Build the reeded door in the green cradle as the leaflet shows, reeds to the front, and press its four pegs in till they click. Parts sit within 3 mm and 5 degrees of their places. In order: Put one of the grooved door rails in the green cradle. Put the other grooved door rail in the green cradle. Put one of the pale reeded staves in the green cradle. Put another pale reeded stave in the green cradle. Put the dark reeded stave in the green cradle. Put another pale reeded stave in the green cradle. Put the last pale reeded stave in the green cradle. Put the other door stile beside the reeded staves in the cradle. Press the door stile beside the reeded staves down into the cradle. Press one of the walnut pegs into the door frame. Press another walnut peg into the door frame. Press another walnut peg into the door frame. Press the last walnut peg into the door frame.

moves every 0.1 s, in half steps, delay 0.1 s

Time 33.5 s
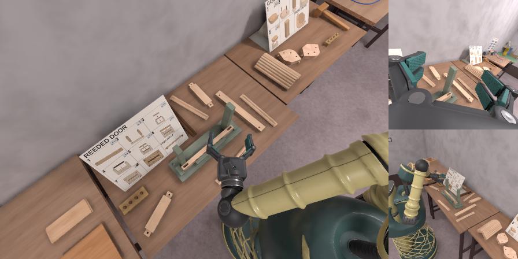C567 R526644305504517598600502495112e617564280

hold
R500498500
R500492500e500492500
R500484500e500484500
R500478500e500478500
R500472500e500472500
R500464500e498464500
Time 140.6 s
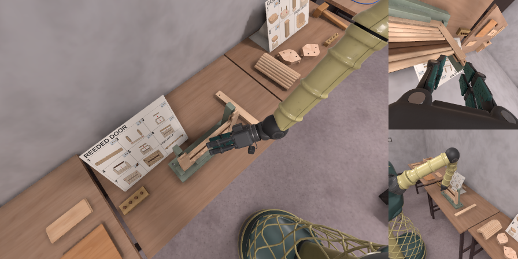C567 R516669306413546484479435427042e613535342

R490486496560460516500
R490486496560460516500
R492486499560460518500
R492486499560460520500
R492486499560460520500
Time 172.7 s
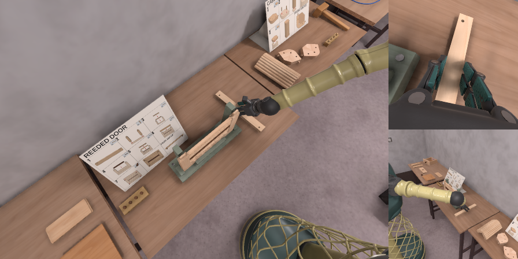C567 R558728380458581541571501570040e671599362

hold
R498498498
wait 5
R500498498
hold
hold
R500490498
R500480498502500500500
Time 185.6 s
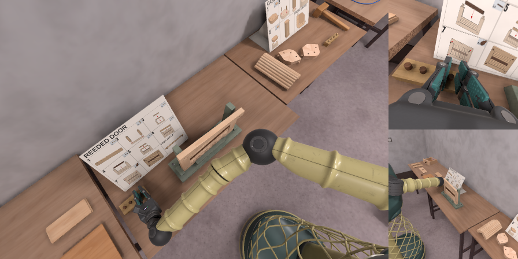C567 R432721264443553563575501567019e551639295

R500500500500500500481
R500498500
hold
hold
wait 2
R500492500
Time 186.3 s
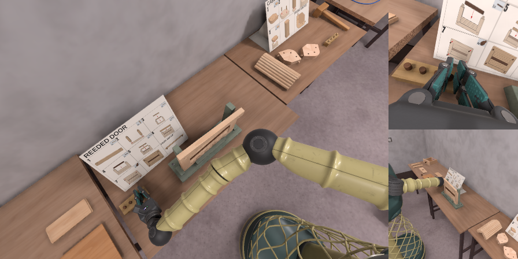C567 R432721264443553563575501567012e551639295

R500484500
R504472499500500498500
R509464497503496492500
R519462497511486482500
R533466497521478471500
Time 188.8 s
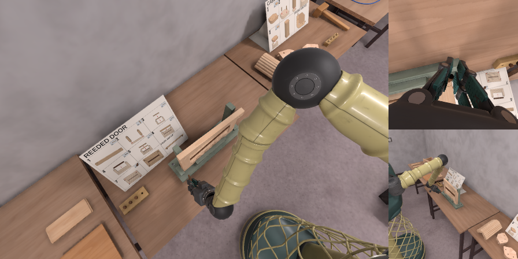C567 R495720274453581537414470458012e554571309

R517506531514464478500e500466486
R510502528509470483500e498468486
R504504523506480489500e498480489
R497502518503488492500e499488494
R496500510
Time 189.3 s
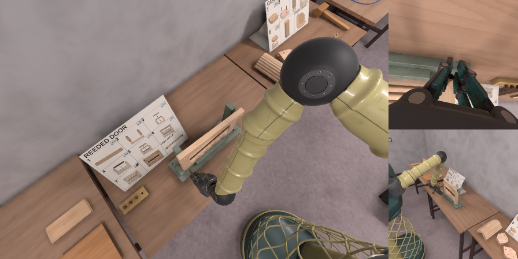C567 R497721281456584532425485436012e554564306

R497498504
R498500502
hold
hold
hold
hold
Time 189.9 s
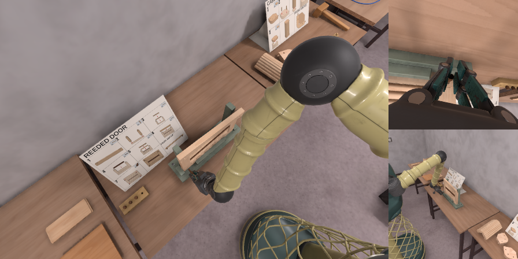C567 R496721282457584532425486436012e554564306

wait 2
R502500498
R503498496
R503498492500502502500
R502498488499504504500
R501498484497512506500
R497496479494520509500
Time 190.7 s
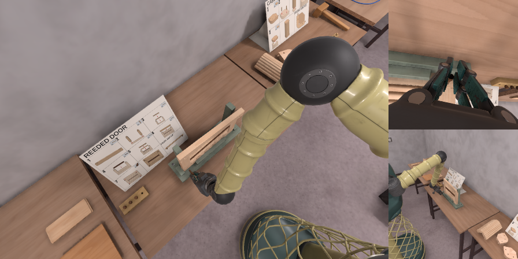C567 R497721281456584532424485437012e554565306

R490494474492530515500
R481492469488538522500
R473488467486546526500
R465484468483550532500
R459482467478554535500
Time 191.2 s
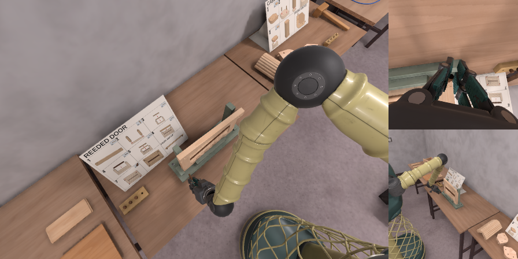C567 R492719272454579539412464470012e554574309

R452480470478556537500
R449480478478554539500
R447482479475554541500e502560512
R444482483475552543500e502562511
R443484487475552543500
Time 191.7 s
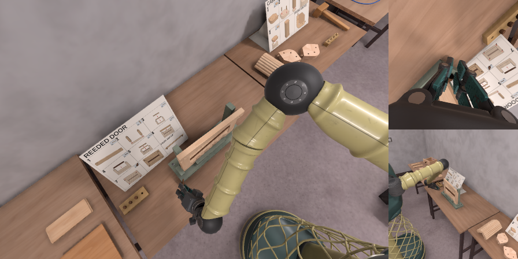C567 R480714266451573547426437521012e554586312

R443486487475550543500
R441486489475548545500
R441488491472548546500
R440490494470548546500
R440494496470546546500
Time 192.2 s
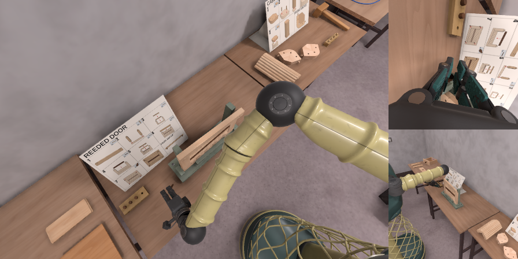C567 R464710263448566555476427564012e553602311

R440496496472544548500
R438500496470542550500
R438502498470542550500
R439506502468540550500
R441508503468538550500
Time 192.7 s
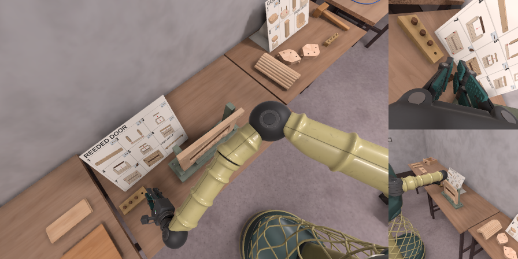C567 R446709263446559560542456580012e552622305

R447502502470536546500
R455494501475530541500
R465490501481522531500
R476494500486514522500
R488506498492506513500
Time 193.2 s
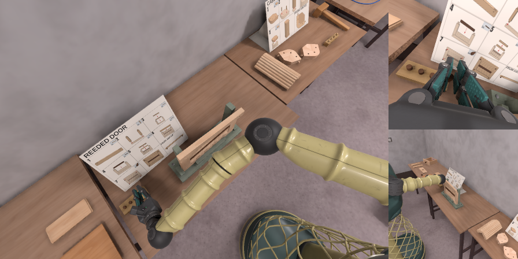C567 R434709264444554563572493569012e551631300

R494518499497502506500
R496524499
R498524500500500502500
R498520500
R498514498500500500500
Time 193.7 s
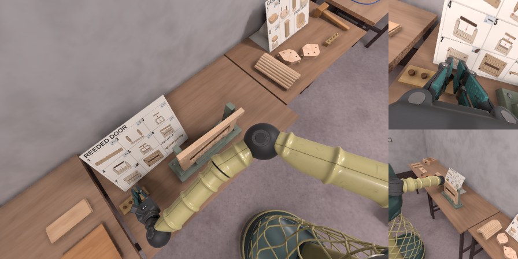C567 R432714264443553563575501567012e551635298

hold
hold
hold
hold
hold
R500504500
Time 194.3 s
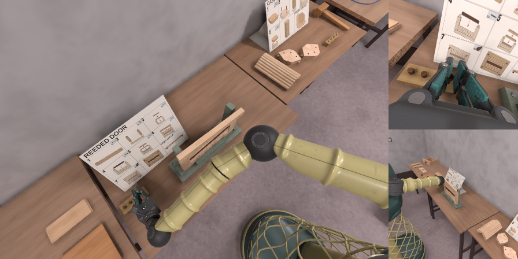C567 R432716264443553563575501567012e551636297

R500510500
R500516500
R500518500
R500518500
R500516498
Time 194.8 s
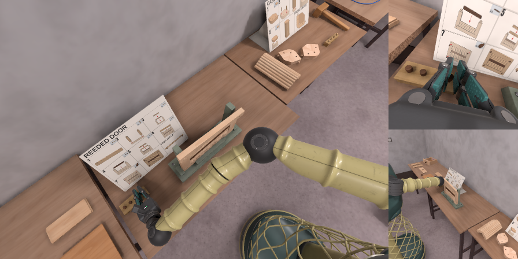C567 R432720264443553563575501567012e551638295

hold
R500502500
hold
hold
R500500500500500500510
R500500500500500500506
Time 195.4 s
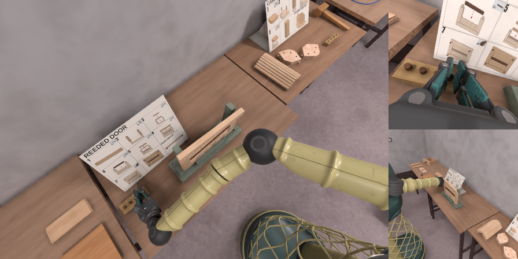C567 R432721264443553563575501567012e551639295

hold
hold
hold
hold
R500492500
R502482500
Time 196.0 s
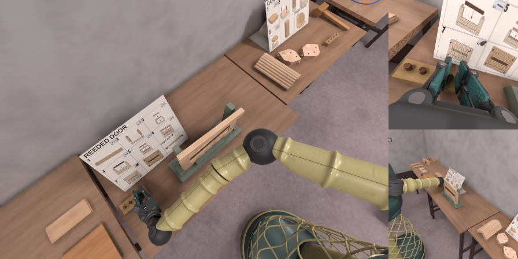C567 R432720264443553563575501567018e551639295

R504462501499498492500
R508444503501494482500
R515424510501490468500e504442537
R523412518501484454528
R533404523500480447500
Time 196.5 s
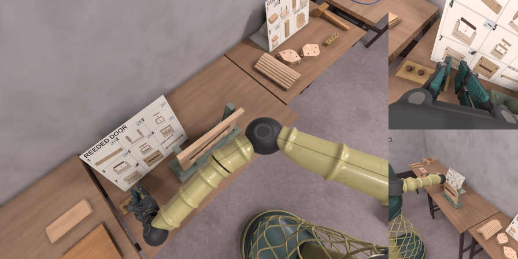C567 R435707266450562560569487571018e552630301

R541404525501476445500
R549408526499474445500
R554410531497474445500
R559414534497474445500e526434541
R563418534496472447500
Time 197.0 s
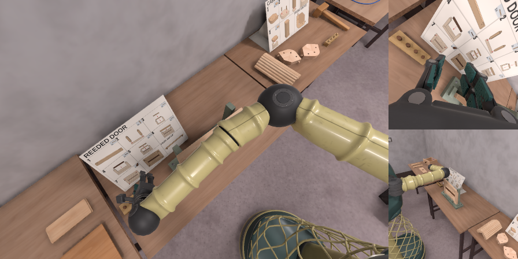C567 R449679274475583550533459585046e557604316

R567422535494470448500
R571424538492470450500
R575430540491470452500
R578436543491470454500
R582442545489470454500
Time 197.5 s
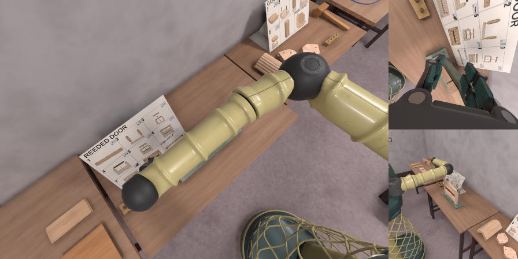C567 R466662283498591541492459591046e565591325

R584446546489470454500e544438531
R585454550487470455500e545416525
R587462552487470457500e547414522
R588472557486470459500e549430522
R588484559486472461500e549438520
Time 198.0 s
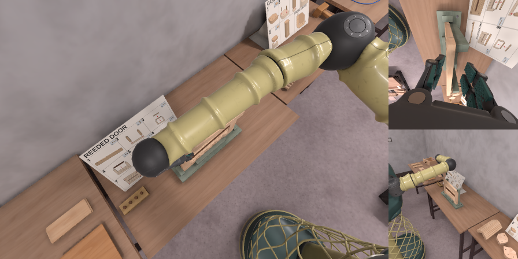C567 R489650297522591534453479586046e578573334

R582500560487478468500e549456522
R574512556490486476500e546462519
R561522550494494487500e542476519
R546528544
R535532534
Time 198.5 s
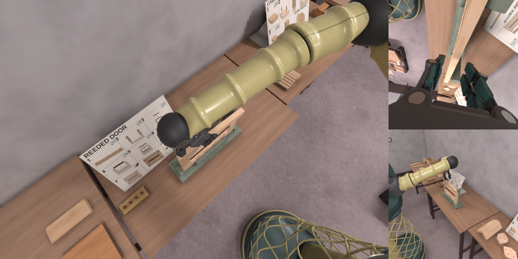C567 R508652312536588531438498579046e591562339

R526530528500500498500
R515524519
R509516509
R504506503
hold
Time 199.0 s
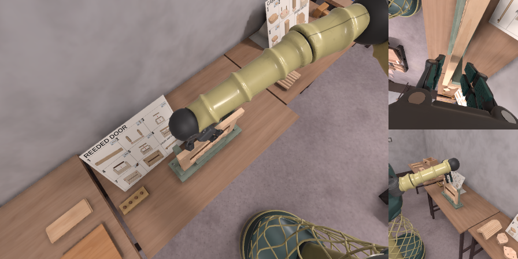C567 R513658318537588531438498579046e596565343

hold
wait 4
R500506498
R498514498
R496524497
R497528495498500502500
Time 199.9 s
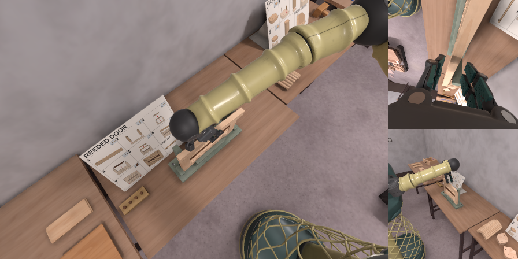C567 R513661318537588531438498579046e595566343

R499530496
R502528498
R500522500
R498512500
R500504498
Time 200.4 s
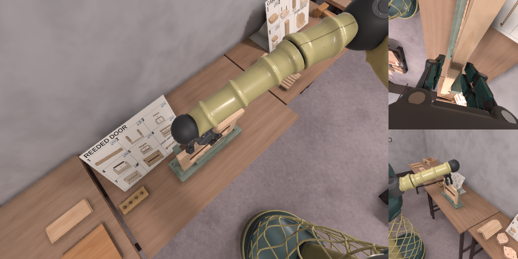C567 R513668317537588530439499579046e594569343

hold
hold
R500500500500500500460
R498500500500500500460
R498500500500500500460
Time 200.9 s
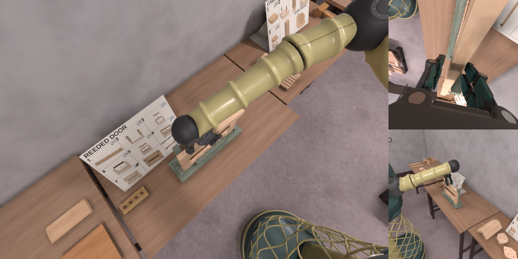C567 R513668317536588530439499579038e594569343

R500498498500500500472
hold
hold
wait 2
R500494498502500498500
R498488498503500496500
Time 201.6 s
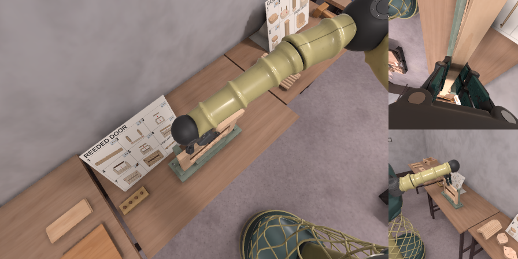C567 R513668317536588530438499579022e594569343

R498484498503500494500
R498480498503500494500
R498480498503500494500
R498484500503500496500
R496488501500498498500
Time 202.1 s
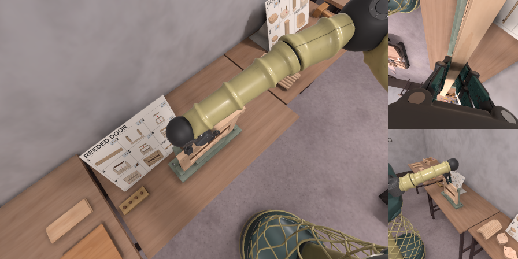C567 R512664317541585533438499579022e591567341

R495492503498496498500
R497496504498494498500
R497498504
hold
R500498500500498500500
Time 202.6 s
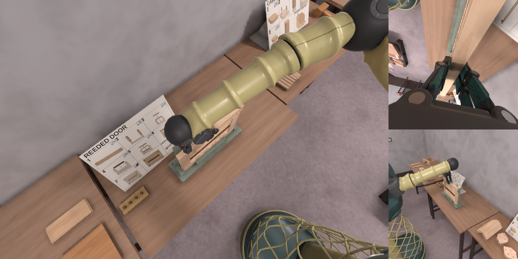C567 R511663318541585534436501577022e591567340

hold
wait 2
R500498500
R500500500
R500502500498500502500
R500504500495500503500e511512510
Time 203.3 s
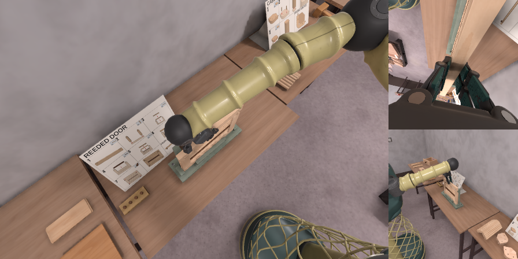C567 R511664318540585534435501576022e591567341

R500506500495500505500
R502510500
R500510500497500504500
R500510500
R502508500498500502500
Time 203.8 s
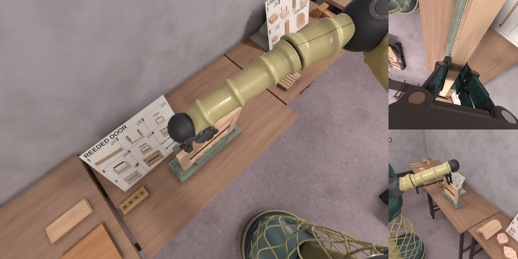C567 R511667319537588531435501576022e593569343

R502510498
R500512498
R498512498
R500506498
R502504498
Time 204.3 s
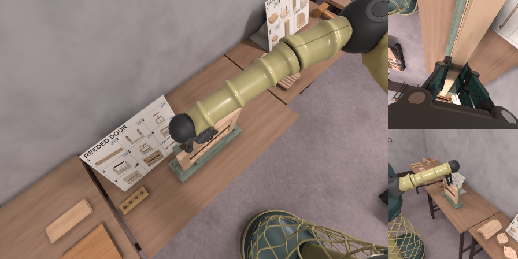C567 R511669319537588530435501576022e593571343

hold
R500504500
hold
hold
R500498500
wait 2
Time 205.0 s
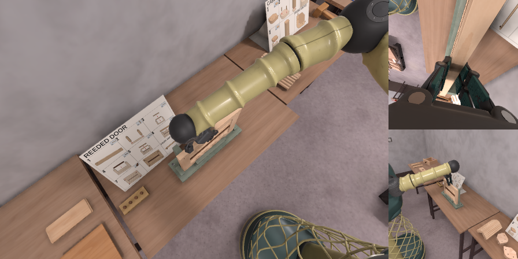C567 R511669319537588530435501576022e593571343

hold
hold
R500500498500500500524
hold
hold
hold
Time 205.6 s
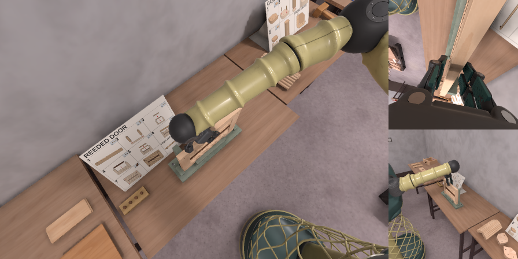C567 R511669319537588530435501576046e593571343

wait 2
R500492498
R500482498
R500462498
R499444494
R489438480
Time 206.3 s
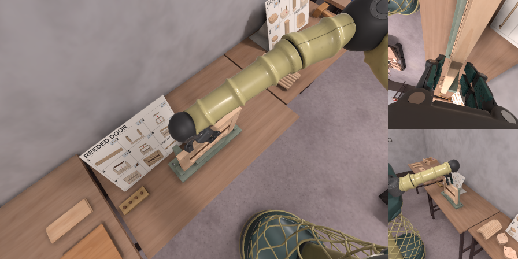C567 R511665319537588530435501576046e594568343

R475446464500500498473
R458464445
R445480428502502500500
R435494423507506507500e434500455
R429498424512512516500e435502453
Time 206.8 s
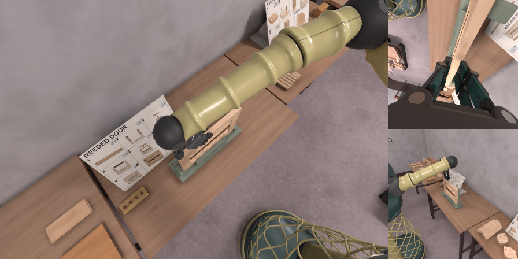C567 R503653307537588530435501576019e586562336

R426504429518520527500
R422512433525526536500
R418524440528530543500
R417532446525532548500
R418542453522532550500
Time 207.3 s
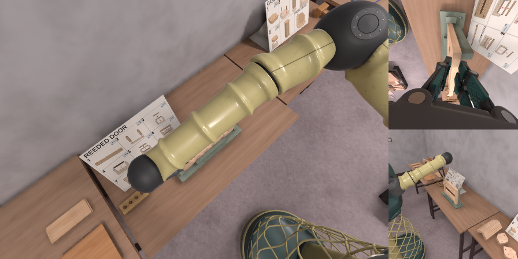C567 R480657287518589542460468586019e565562319

R421552459520532552500
R425562464516532553500e454538458
R428568466514530555500e459544463
R432574471511528556500e459550463
R435576473507528558500
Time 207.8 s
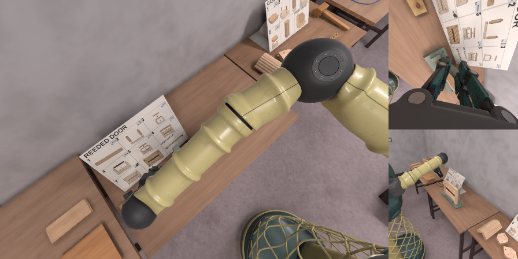C567 R459672276492583554508446584019e552572306

R439580474505526558500
R443582475503524559500
R447584475499524559500
R451584478497522556500
R456578481496518552500
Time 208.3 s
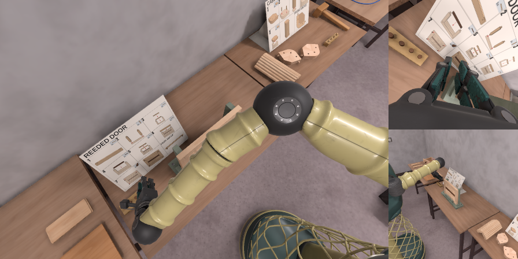C567 R444694269466571562554461575019e543591296

R464570482494514548500
R472560487493510543500
R476554488494508538500
R479546491495508532500
R483538491496506526500
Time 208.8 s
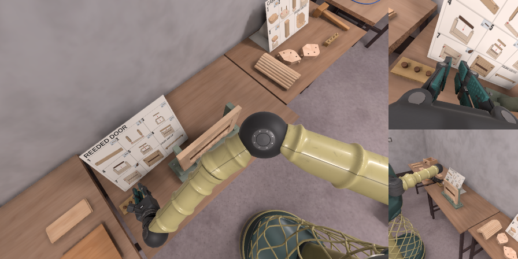C567 R435711265449558563573490568019e541608290

R487526494497502520500
R492518497498502512500
R498508502499500506500
hold
hold
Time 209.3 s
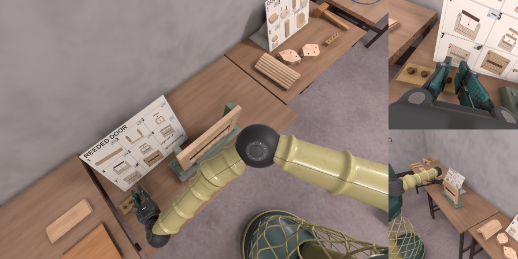C567 R432717263444553563575501566019e540614288

hold
hold
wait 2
R500510500
R500520498
R500522498
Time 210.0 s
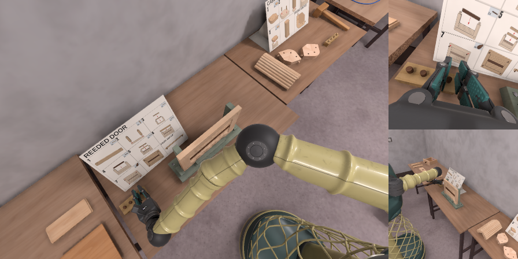C567 R432718264444553563575501566019e540614288

R498516500
R500508500
hold
R500500500500500500481
hold
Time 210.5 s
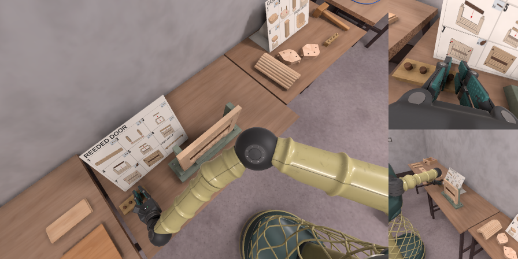C567 R432721264443553563575501566019e540617287

hold
hold
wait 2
R500492498
R502484498
R502472500500500498500
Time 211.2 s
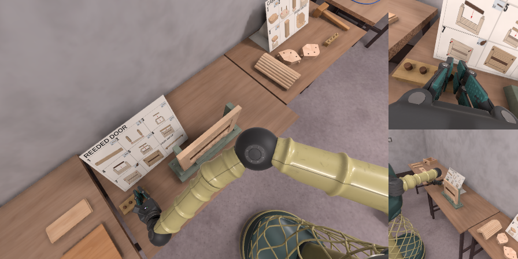C567 R432721263443553563575501566012e540617287

R504462499503498494500
R515460494511492483500
R530466491519486471500
R542470489525478457500
R551474486531472446500
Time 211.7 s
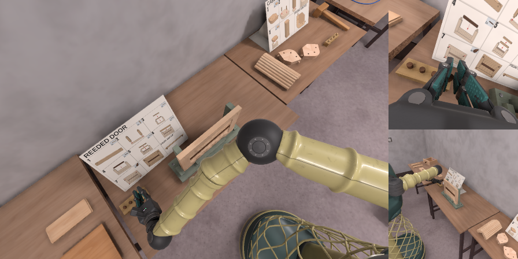C567 R436712262446555564570487571012e540607289

R557476485531468442500
R561478487532466440500
R562480490530464440500
R562482492528462442500
R564484494526460441500
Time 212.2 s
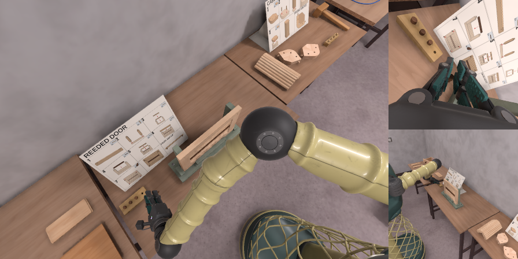C567 R453705259456562565520436574012e539586287

R563488496524458441500
R565492500523458443500
R564496502521456443500
R564502506519454442500
R565506512519452444500
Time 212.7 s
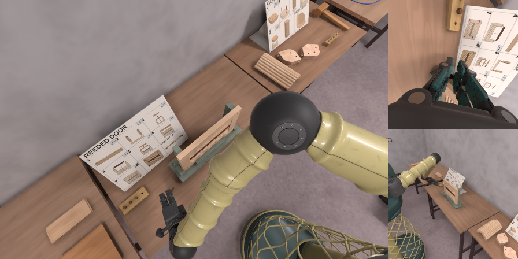C567 R470703259464569563455428553012e541571286

R562510518519450446500
R559516524517450446500
R552522527514448448500
R550526530514446450500
R543530535512446451500
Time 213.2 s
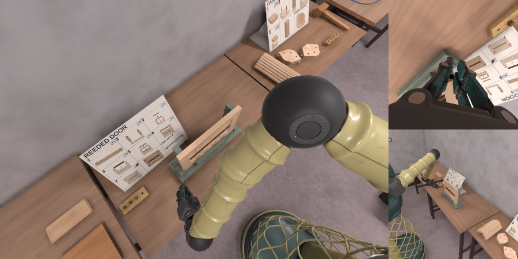C567 R484706264469575559413453514012e543563286

R539534537512446453500
R531532535511448457500
R527532533508450461500
R522528530507454467500
R516526527506460473500
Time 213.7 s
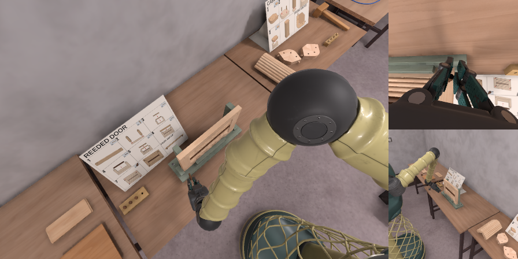C567 R494715274473581553407493463012e543560286

R510522524504466476500
R507518521503472480500e501502504
R503512517502480488500
R500508514501488492500
R498502510
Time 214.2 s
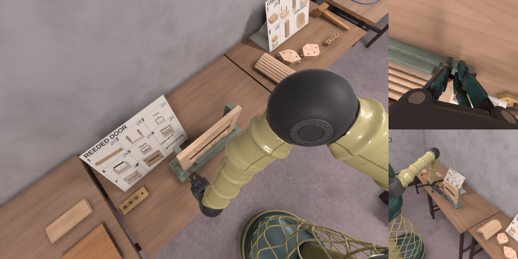C567 R497721280474584548423512437012e543560286

R497500504
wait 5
R500498500
hold
hold
hold
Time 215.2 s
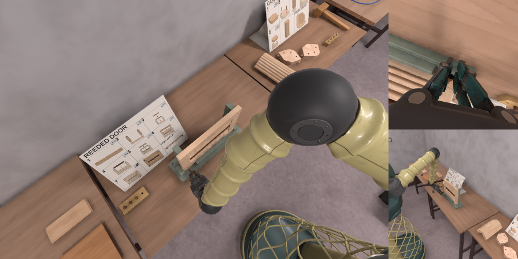C567 R496721282474584548425514435012e543560286

R497500504
R495500507
R494500509
R494500509
R495498507
R495498505
